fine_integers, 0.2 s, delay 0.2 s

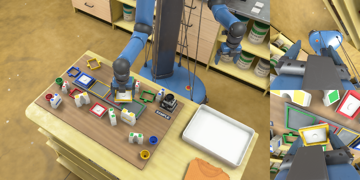R 377 -424 78, -3 2 -100, -29 -96 -1, 90. L 330 172 107, 0 0 -100, -19 -98 0, 94. Base. Camera 1173 -580 1188, -58 16 -80, 27 96 0
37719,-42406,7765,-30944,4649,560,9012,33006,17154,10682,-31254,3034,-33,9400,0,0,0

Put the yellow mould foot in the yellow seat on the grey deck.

30800,-49280,6922,-29729,10138,218,8441,32988,17167,10681,-31250,3035,-35,9400,-4,0,2
